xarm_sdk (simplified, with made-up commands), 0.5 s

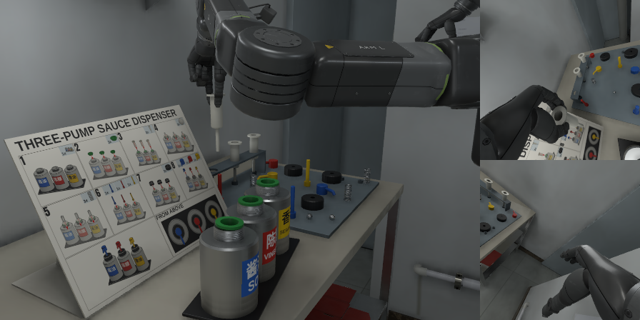R 630 -316 369, 0 0 -100, 83 56 0, 96, tips 15 -12 123, 21 106 124, 4 106 125, -13 107 122, -28 104 102. L 410 496 289, 0 0 -100, -99 14 0, 19, tips 16 -28 124, 24 -62 125, 7 -62 125, -10 -42 56, -22 -41 51. Base. Camera -482 796 421, 89 -36 -27, -37 -93 0
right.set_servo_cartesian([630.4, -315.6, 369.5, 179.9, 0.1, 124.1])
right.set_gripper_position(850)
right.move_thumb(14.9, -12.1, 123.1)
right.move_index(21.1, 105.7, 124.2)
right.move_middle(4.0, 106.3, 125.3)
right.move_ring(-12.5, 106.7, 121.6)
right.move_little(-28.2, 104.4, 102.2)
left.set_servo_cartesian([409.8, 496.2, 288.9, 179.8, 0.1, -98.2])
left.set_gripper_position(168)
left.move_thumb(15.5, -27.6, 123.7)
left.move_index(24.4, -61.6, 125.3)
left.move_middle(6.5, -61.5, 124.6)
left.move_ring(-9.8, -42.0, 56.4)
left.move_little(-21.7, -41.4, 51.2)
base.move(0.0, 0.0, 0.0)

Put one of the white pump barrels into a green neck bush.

right.set_servo_cartesian([629.1, -315.3, 370.1, 179.9, 0.2, 124.1])
right.move_thumb(14.9, -12.0, 123.1)
left.set_servo_cartesian([262.1, 536.5, 293.6, 179.1, -0.6, -106.2])
left.set_gripper_position(36)
left.move_thumb(16.9, -39.6, 120.7)
left.move_index(22.9, -54.0, 123.3)
left.move_middle(6.2, -55.5, 122.1)
left.move_ring(-9.9, -41.8, 56.4)
left.move_little(-21.2, -40.9, 51.4)
base.move(0.0, -0.1, 0.0)
